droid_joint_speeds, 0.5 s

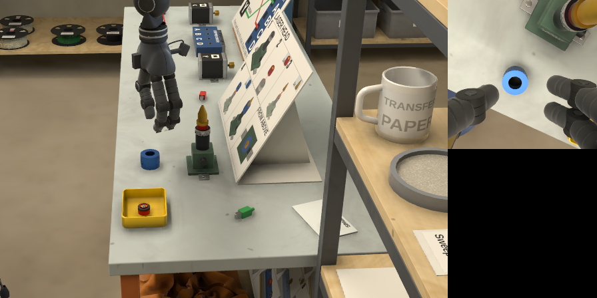R joints 114 56 -125 120 -72 2 -134, 636 -378 125, 1 -3 -100, 25 -97 3, 48, tips 0 -36 177, 15 34 178, -15 35 178. Torso joints 786. Camera 347 -1838 849, 26 84 -48, 96 -28 2

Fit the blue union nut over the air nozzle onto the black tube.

[-0.16, -0.01, -0.06, 0.02, 0.15, -0.19, -0.23, 0.68, 0.000, 0.000, 0.000, 0.000, 0.000, 0.000, 0.000, 0.000, 0.000, -0.001]
